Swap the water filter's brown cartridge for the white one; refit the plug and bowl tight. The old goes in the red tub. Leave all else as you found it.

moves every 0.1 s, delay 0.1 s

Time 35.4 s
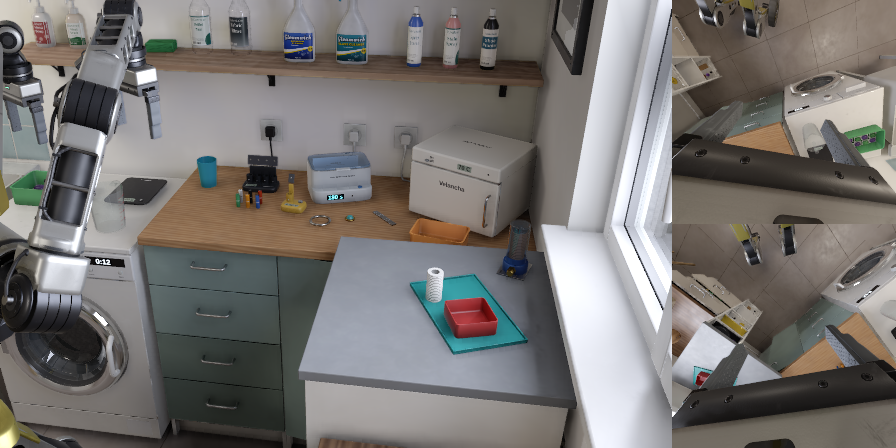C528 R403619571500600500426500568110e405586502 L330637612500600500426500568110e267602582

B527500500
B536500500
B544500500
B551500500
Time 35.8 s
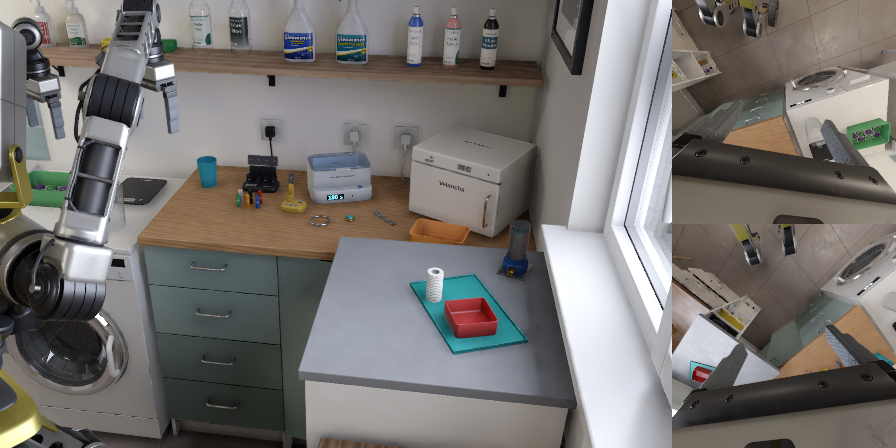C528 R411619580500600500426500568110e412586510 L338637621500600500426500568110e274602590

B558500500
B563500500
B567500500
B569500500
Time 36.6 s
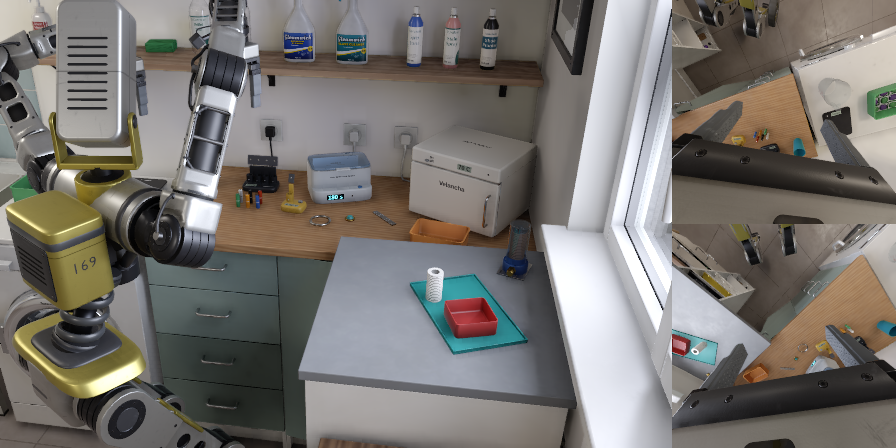C528 R449619621500600500426500568110e449586550 L376637662500600500426500568110e310602630

B562500500
B557500500
B551500500
B543500500
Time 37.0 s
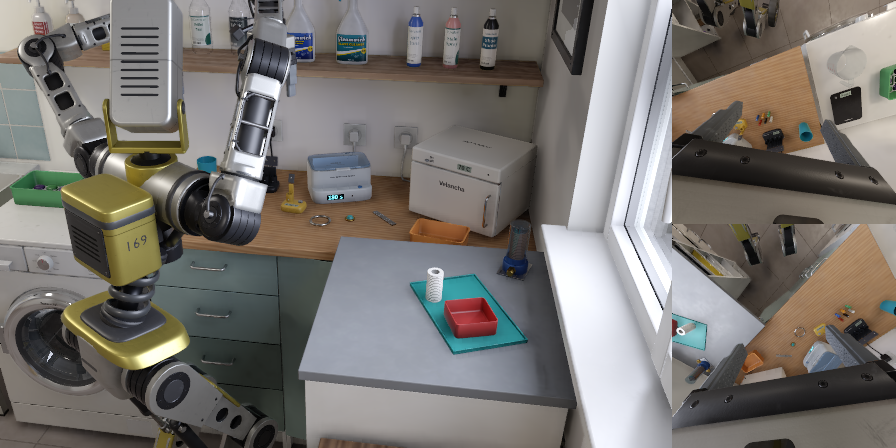C528 R466619640500600500426500568110e467586569 L393637681500600500426500568110e329602650

B535500500
B526500500
B517500500
hold
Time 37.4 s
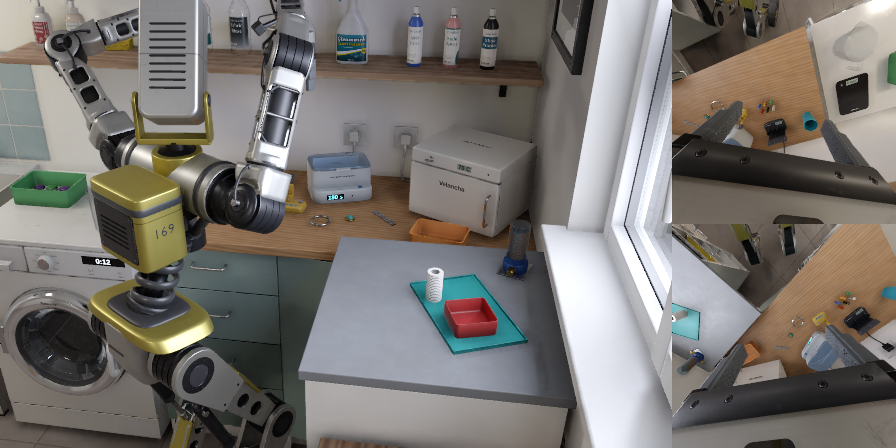C528 R476619651500600500426500568110e477586581 L403637692500600500426500568110e339602661

B501500497
B499500492
B500500486
B501500480
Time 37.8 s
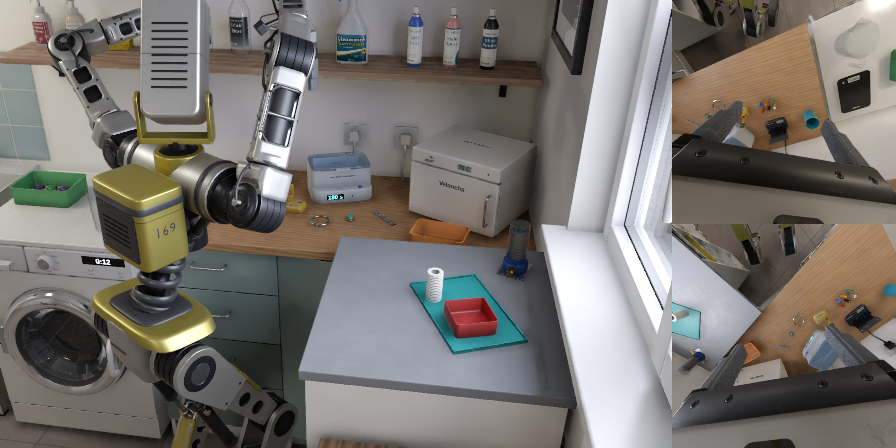C528 R477619650500600500427500569110e479586582 L405637692500600500427500569110e341602663

L501500500 B501500473
B500500467
R501500499 B500500461
B500500456
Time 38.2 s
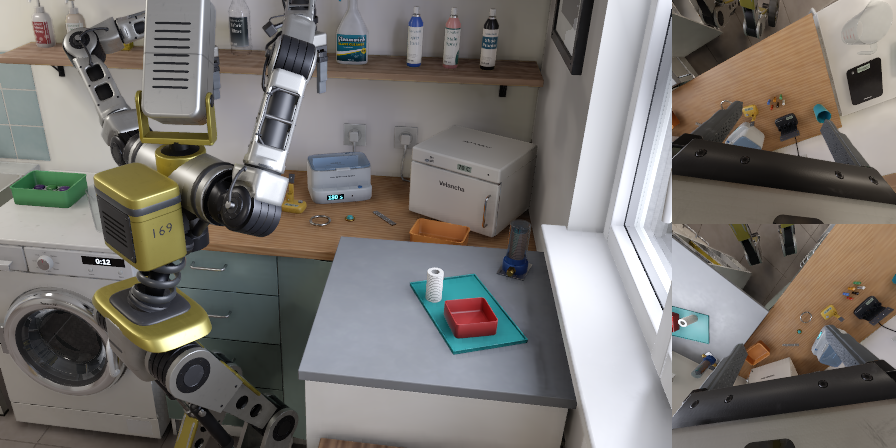C528 R483619644500600500433500575110e479586577 L415637692500600500433500575110e348602668

B500500450
B500500445
L501500500 B500500440
B500500436
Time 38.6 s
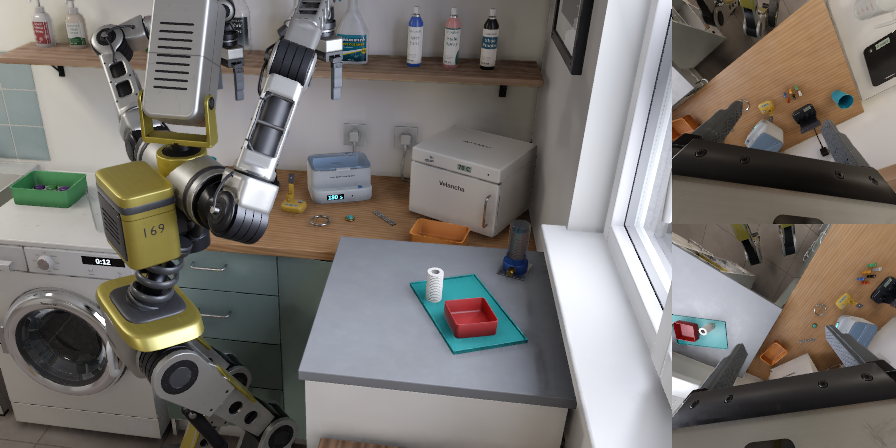C528 R494619632500600500446500584110e479586567 L433637691500600500446500584110e363602676

B500500432
B500500428
B500500424
B500500421
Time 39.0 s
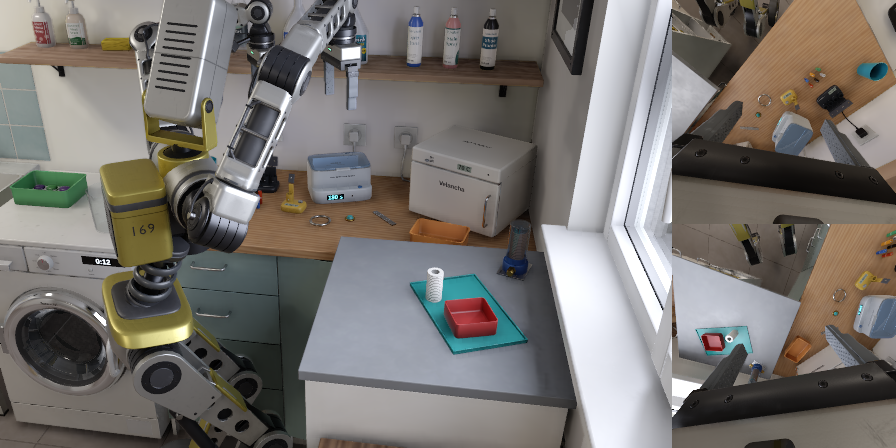C528 R504619615500600500464500593110e477586554 L458637684500600500464500593110e385601684

R500500499 B500500419
B500500417
B500500415
B500500414
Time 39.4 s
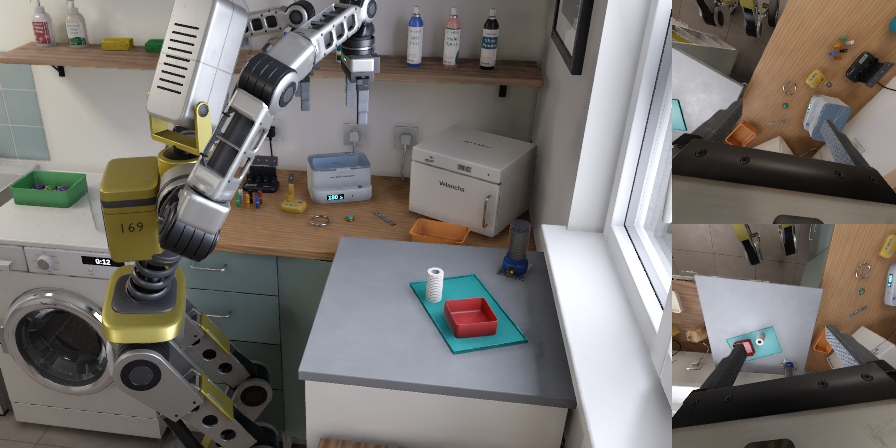C528 R512619591500600500488500599110e470586539 L483637670500600500487500599110e412601688

B500500413
B500500413
B500500413
B500500414
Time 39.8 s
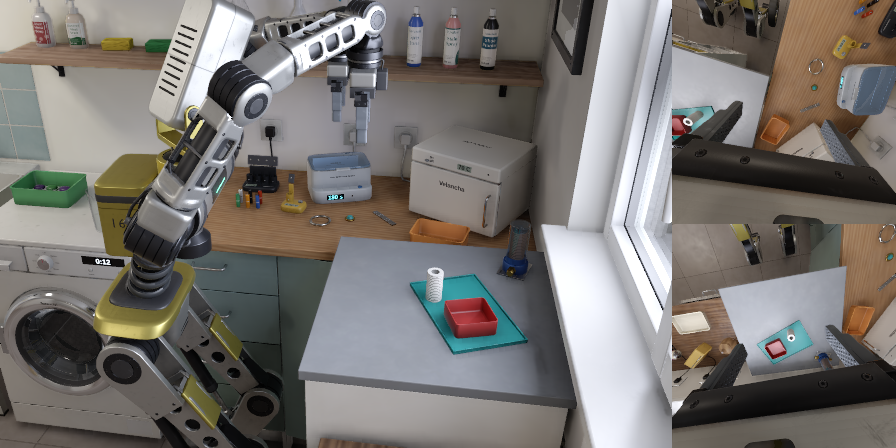C528 R513619565500600500513500599110e460586525 L506637648500600500513500599110e442601684

B500500414
B500500416
B500500418
B500500420
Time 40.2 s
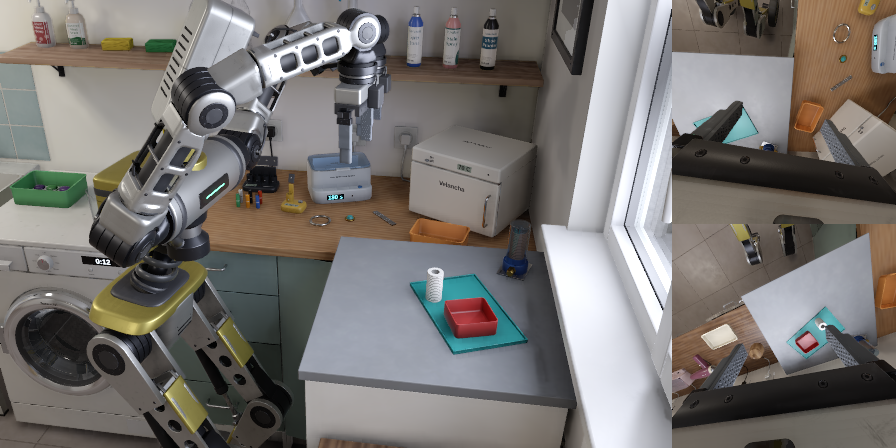C528 R508619540500600500538500593110e446586515 L522637623500600500538500593110e469601673

B500500423
B500500426
B500500430
B500500434
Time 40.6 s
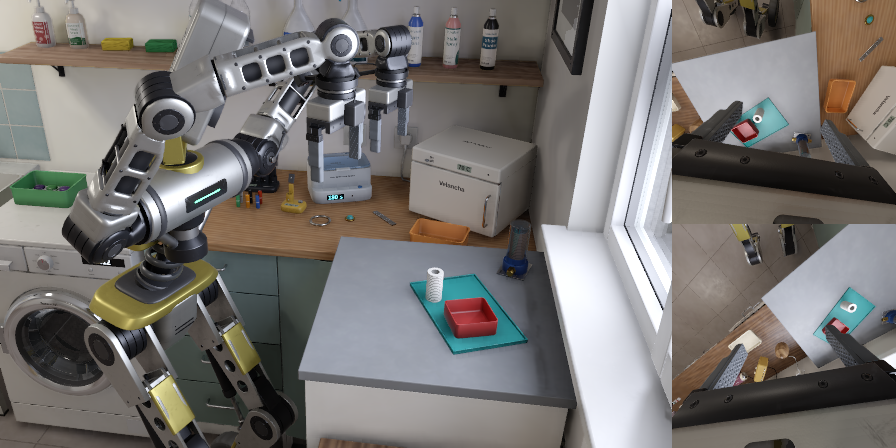C528 R499619519500600500558500582110e432586508 L530637597500600500558500582110e491601657

B500500439
B500500443
B500500448
R501500500 B500500453
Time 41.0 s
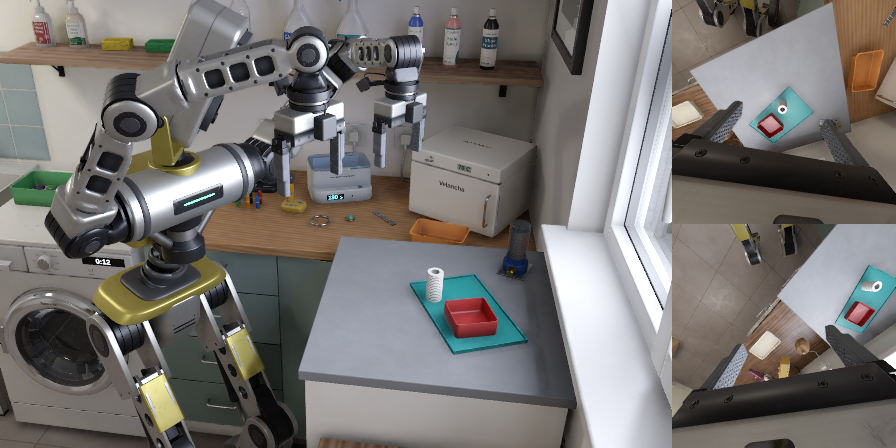C528 R488619505500600500571500570110e420586506 L533637575500600500571500570110e505601641

L500500501 B500500459
B500500465
R500500501 B500500471
B500500476
